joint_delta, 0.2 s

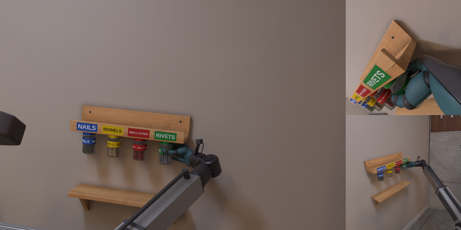R joints 30 115 270 86 -82 23, 755 -141 1133, 2 100 -2, 100 -2 3, 51, tips 16 13 123, 21 78 123, 3 78 124, -13 78 120, -27 74 107. Torso joints 302. Base. Camera -980 -524 1588, 96 20 -17, 22 -97 7

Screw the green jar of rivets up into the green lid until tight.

R501500500497499505501t500499500i500500500m500501500r500501500l500501500 B500500500
